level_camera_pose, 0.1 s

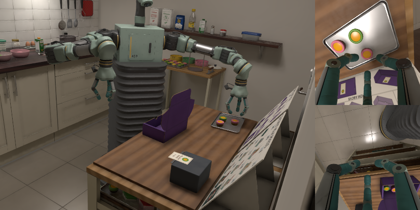R -213 463 1234, 0 100 0, 95 0 32, 42, tips 0 -29 147, 25 14 147, -25 15 147. L 474 541 1368, 4 100 -3, 41 1 91, 49, tips 0 32 146, 28 -16 146, -28 -16 147. Base. Camera 1454, 3 37 93, 100 -8 0
R447616559500600500595500532042t500500500i500500500m500500500 L619635592504600497541501591049t500500500i500500500m500500500 B500500500

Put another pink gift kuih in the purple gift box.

L618641592504600497541501591058t500505500i504497500m496498500
